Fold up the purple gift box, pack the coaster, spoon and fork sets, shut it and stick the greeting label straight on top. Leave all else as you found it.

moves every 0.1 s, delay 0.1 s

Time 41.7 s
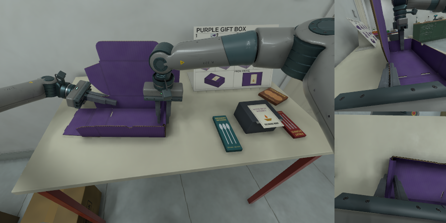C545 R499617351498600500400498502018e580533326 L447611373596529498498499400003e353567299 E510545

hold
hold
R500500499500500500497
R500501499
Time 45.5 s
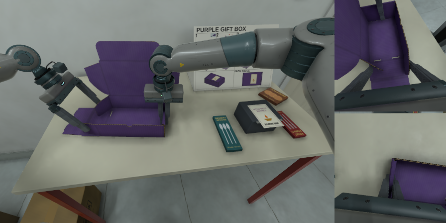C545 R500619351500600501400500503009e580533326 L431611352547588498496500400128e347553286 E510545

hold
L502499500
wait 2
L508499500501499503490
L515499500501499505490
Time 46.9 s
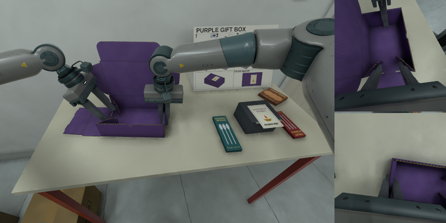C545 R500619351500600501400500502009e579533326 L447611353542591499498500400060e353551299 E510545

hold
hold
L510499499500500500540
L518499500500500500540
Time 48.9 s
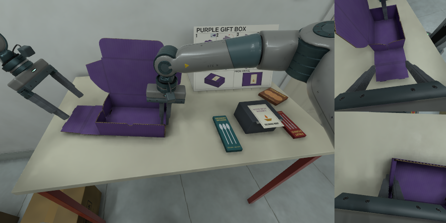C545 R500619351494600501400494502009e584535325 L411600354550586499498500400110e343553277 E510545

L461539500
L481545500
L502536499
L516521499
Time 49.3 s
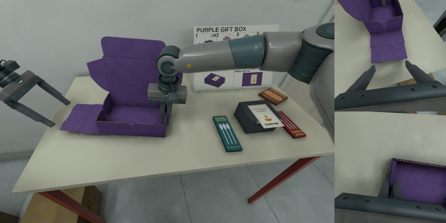C545 R500619351493600501400493502009e585535325 L396614355550586499498500400110e342555272 E510545

L523503499
L524490499
R501502499500500499500 L523477498500500500500
R499503498500499497500 L525467497
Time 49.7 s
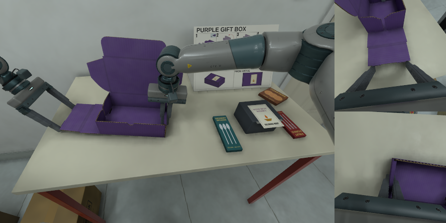C545 R501619351494600501400494502009e585535325 L401616355549587500499500400111e342555274 E510545

R498504498500499496500e490502502 L529459498e504492513
R497505499500499496500e484500503 L533455498500502500500
R498505499500500497500 L538456497503505503500
L542461496508508507500
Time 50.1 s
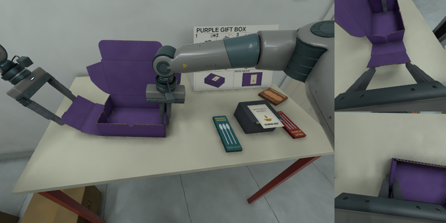C545 R501619351499600501400499502009e581534326 L409605354550587500499500400110e343553276 E510545

L543470495514510510500
L544479495519510511500
L543489495524510510500
L542497497526510508500
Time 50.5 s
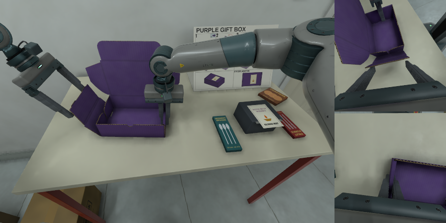C545 R500619351500600501400500502009e579533326 L423594353541591507489513401111e345550282 E510545

L539505501527511506500
L536511503525513506500
L530516502517518509500e507499516
L524518499508521514500e514493530
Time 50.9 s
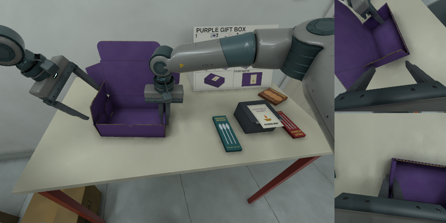C545 R500619351501600501400500502009e579533326 L436595353535589530475540412110e345550284 E510545

L517520496497519520500
L512522494489514524500
L507524494483507523500
L503526496480502520500
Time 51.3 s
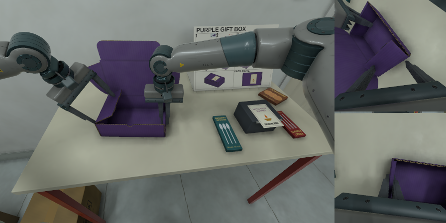C545 R500619351500600501400500502009e579533326 L442603353520595524448531421111e355546302 E510545

L501528496480499516500
L499528497482500513500
L495523497488508509500
L491514498494516505500
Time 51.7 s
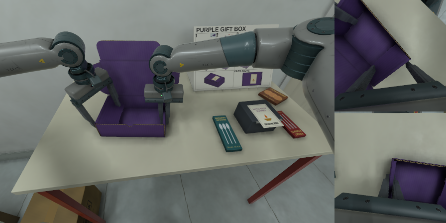C545 R500619351500600501400500502009e579533326 L443611352503600504444504418111e365545314 E510545

L492506499498515502500
L495502499
hold
hold
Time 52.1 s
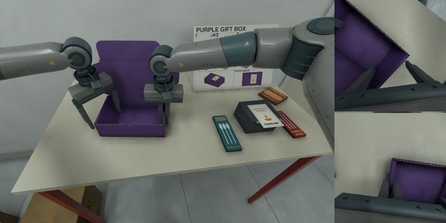C545 R500619351500600501400500502009e579533326 L441614352501600501432501426111e364546314 E510545

hold
L500500499500500501460
L500500499500500501460
L500500499499500500460
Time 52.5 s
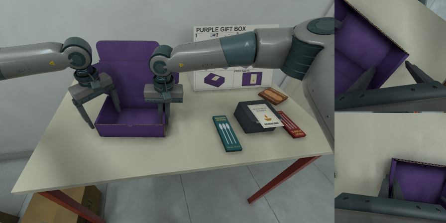C545 R500619351500600501400500501009e579533326 L441614352500600501432501427094e364546314 E510545

L500499499499500500486
hold
hold
L499500498500501501500
L498501498500511501500
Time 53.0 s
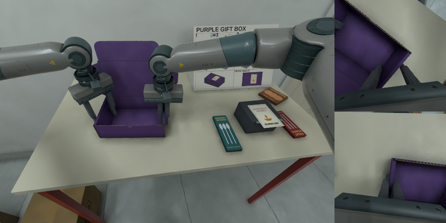C545 R499619351500600501400500501009e579533326 L441614352501600500431501427065e364546314 E510545

L497503499500524501500e500500500
L497506499500538501500
L497507499500547501500
L499507499500547501500
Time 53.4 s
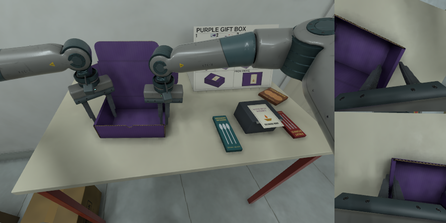C545 R500619351500600501400500501009e579533326 L440615352500600501413500450065e364547314 E510545

L499505499500541500500
L500503499500532500500e500500500
L500501499500523500500
L501500499500513501500
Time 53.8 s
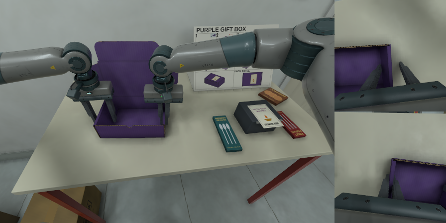C545 R500619351500600501400500501009e579533326 L440617352501600501400501497065e364548313 E510545

L500500499
hold
hold
hold
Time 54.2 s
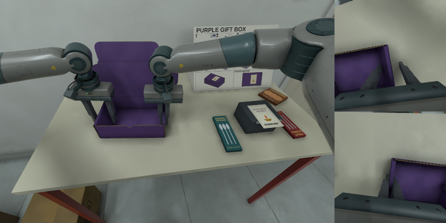C545 R500619351500600501400500501009e579533326 L439617352500600500400500502065e364548313 E510545

L501499499500500500460
L501499499500500500460
L501499499500501500460
L496500499500500501468
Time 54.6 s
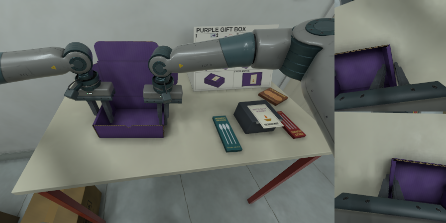C545 R499619351499600501400499501009e579533326 L440617352501600500400501502026e364548313 E510545

hold
hold
L500501499500501502500
L502501499
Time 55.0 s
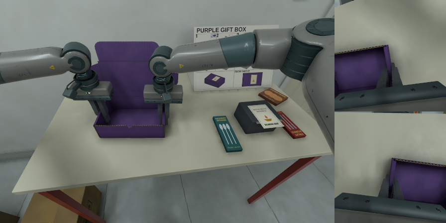C545 R499619351500600501400500501009e579533326 L439617352501600500400501501009e363548313 E510545

hold
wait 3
L502505499
L502510499
L502513499
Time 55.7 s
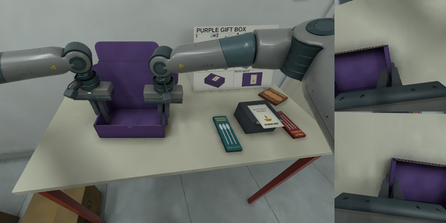C545 R499619351500600501400500501009e579534326 L439617352500600500400500501009e364548314 E510545

L502516499
L502519499
L502519498
L502512498
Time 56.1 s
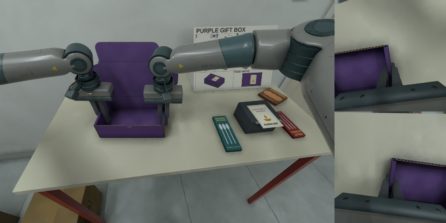C545 R499619352500600501400500501009e579534327 L439618353499600501400499501009e364549314 E510545

L502505498
L502502498
hold
hold
